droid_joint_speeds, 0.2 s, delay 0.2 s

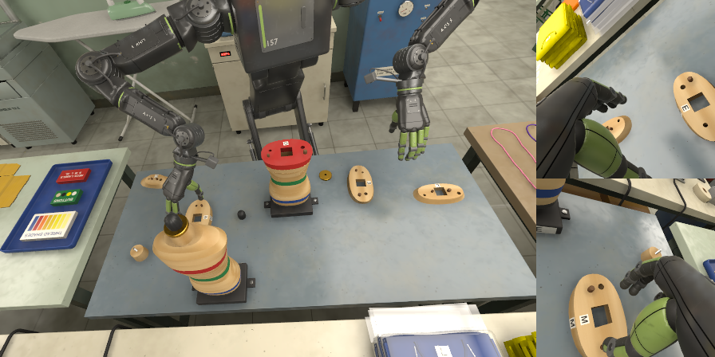R joints 53 79 -86 121 29 -76 115, 379 -417 76, 2 3 -100, 58 -81 -1, 64, tips 15 7 124, 24 86 125, 7 86 126, -10 41 66, -21 39 60. L joints 100 64 -125 128 38 -49 72, 421 219 145, 0 1 -100, -97 26 0, 96, tips 15 10 124, 21 -101 126, 3 -104 125, -13 -105 122, -28 -103 103. Torso joints 445. Base. Camera 881 -232 738, -62 8 -78, 27 96 -11

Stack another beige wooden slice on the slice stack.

[0.02, -0.39, 0.19, -0.37, 0.47, -0.72, 0.72, 0.34, 0.000, 0.000, 0.000, 0.000, 0.000, 0.000, 0.000, 0.000, 0.000, 0.000, 0.000, 0.000, 0.000, 0.000, 0.000, 0.00, 0.00, 0.00, 0.00, 0.00, 0.00, 0.00, 0.00, 0.000, 0.000, 0.000, 0.000, 0.000, 0.000, 0.000, 0.000, 0.000, 0.000, 0.000, 0.000, 0.000, 0.000, 0.000, 0.000, 0.000, 0.000, 0.00]
